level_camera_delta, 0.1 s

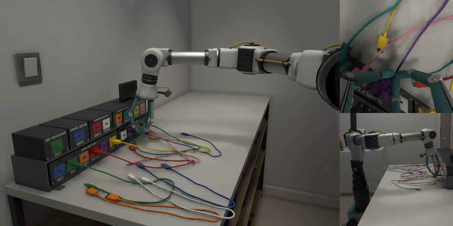R -118 345 1037, -19 98 8, -30 2 -95, 1, tips 0 -11 199, 2 1 199, -6 3 199. Base. Camera 393, 0 25 97, 100 1 0

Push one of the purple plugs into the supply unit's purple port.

R496500502500500500499t500508497i490494496m512494495 B500500500
